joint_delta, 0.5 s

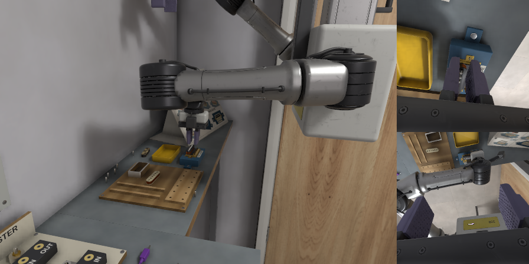R joints 129 4 -94 62 -55 106 -118, 500 30 487, 0 0 -100, 0 -100 0, 94. L joints 87 15 -101 108 83 -80 5, 419 -23 60, 1 0 -100, -100 -1 -1, 13. Torso joints 309. Base. Camera 211 849 381, 20 -93 -31, -97 -22 3

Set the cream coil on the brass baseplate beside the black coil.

R499501500502500499501500 L515635505548513495752540 T501 B500500500
